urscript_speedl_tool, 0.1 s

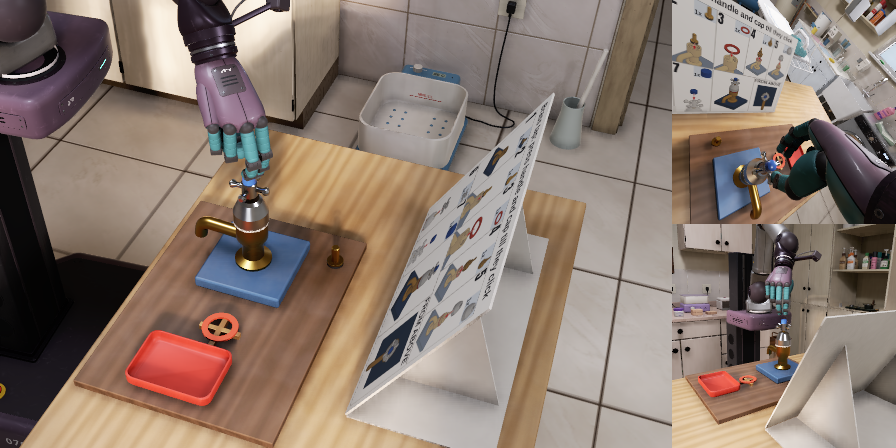R -102 729 911, -1 100 0, 44 1 -90, 28, tips 15 26 124, 23 69 125, 6 68 125, -10 40 67, -22 39 60. Camera 946, 1 68 73, 100 -2 0

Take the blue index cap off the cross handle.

speedl(in_tool([0.004, -0.005, 0.070, 0.00, 0.00, 0.00]), a=5)
rq_move(180)
set_thumb([0.000, 0.000, 0.000])
set_index([0.000, 0.000, 0.000])
set_middle([0.000, 0.000, 0.000])
set_ring([0.000, 0.000, 0.000])
set_little([0.000, 0.000, 0.000])
